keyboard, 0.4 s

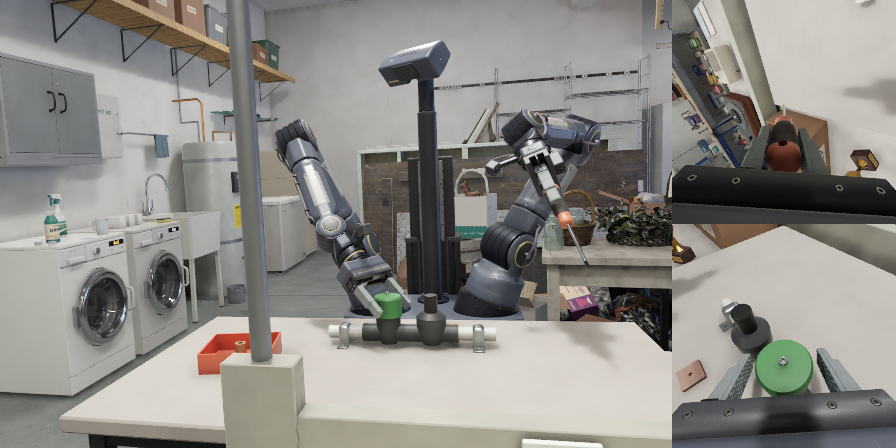R 98 290 1097, 52 63 -58, -74 0 -67, 77. L 416 91 1037, 3 67 -74, 45 65 61, 32. Base. Camera 373, -1 10 99, 100 5 0

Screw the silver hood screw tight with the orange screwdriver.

R> a21 r34 w22 q1 L> a49 r2 w10 i7 q4 j2 x8
